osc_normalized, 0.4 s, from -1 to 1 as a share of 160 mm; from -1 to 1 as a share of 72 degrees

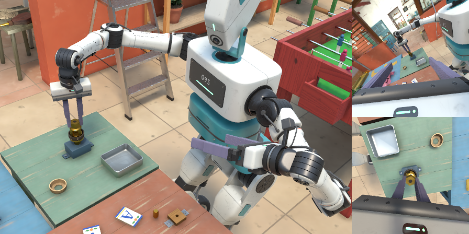R 557 -202 140, 0 0 -100, 98 -18 1, 30. L 357 320 371, 25 -92 -32, -92 -12 -38, 128. Base. Camera 888 910 1051, -45 -65 -61, -85 53 6

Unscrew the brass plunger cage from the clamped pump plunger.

[0.003, 0.000, 0.001, 0.000, 0.000, 0.708, 1.00, 0.000, 0.000, 0.000, 0.000, 0.000, 0.000, -1.00, 0.000, 0.000, 0.000]
